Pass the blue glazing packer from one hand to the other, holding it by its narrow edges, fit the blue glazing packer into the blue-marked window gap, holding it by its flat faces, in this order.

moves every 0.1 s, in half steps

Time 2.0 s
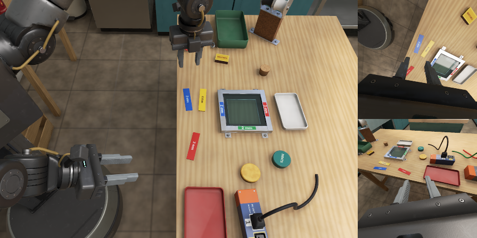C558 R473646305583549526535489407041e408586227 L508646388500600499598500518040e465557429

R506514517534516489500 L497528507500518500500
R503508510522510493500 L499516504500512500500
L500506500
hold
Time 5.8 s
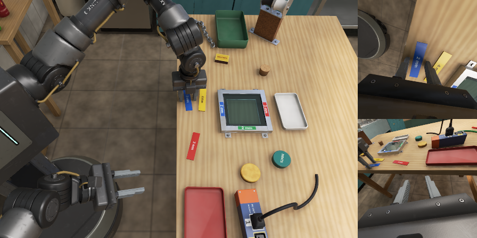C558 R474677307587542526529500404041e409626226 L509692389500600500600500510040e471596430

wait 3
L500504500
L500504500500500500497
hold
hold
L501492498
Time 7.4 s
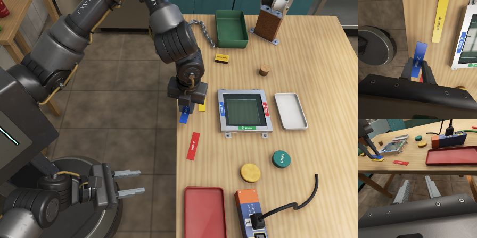C558 R474677307587543526529500404041e409626226 L507676364500600501595500468024e473581413

L488488397499564502500
L488496397499564502500e529496423
L490502396497566501500e537514431
L490510396498566499500e541524432
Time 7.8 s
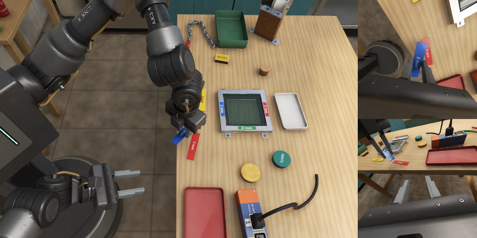C558 R474677307587542526529500404041e409626226 L504676343500600501571501429024e479579396

R500500500 L490516398498564499500e542530428
L488526397498562499500e545544425
L488534401497556501500e541544421
L491544417498540499500e529536423
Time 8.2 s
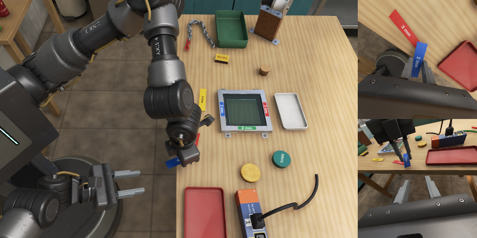C558 R474677307587542526529500404041e409626225 L502682323500600500536500407024e487586380

L492548435498524499500
L495548457
L498540476500504500500
L499528491
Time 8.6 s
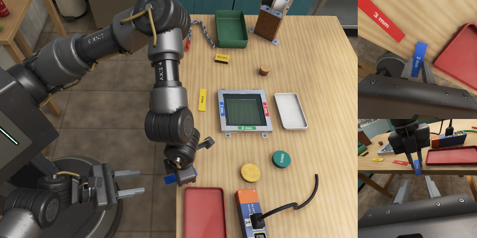C558 R474677307587543526529500404041e409626225 L502691315500600500529500404024e491591370

L501516498500500500517
L500508500
L500502500
hold
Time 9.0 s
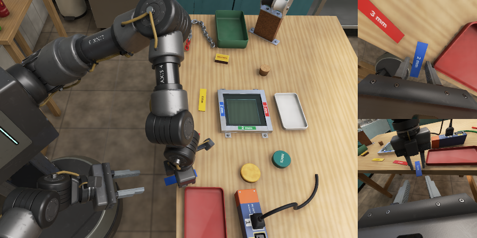C558 R474677307587542526529500404041e409626225 L502692315500600500529500404040e491593369

hold
hold
R502502501 L502478501
R506504500 L503452503497502501500
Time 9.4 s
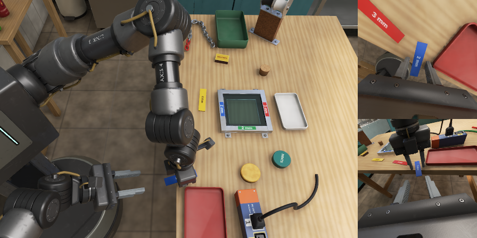C558 R474678307587543526529500404041e409626225 L502689315500600500529500404041e491592369

R508508501 L506424513491516507500
R510510502 L510412523484534513500
R513512505 L516418532478548519500
R514512503 L517432534471558521484
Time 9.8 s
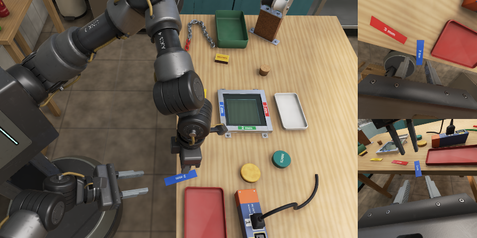C558 R477680308587543526529500404041e410628226 L504673320489599489505490401041e487586381

R514512503 L517444534466562521500e495512575
R513512501 L519450535461564517500
R512512502 L519456535458562514500
R512510502 L520458538455560513500
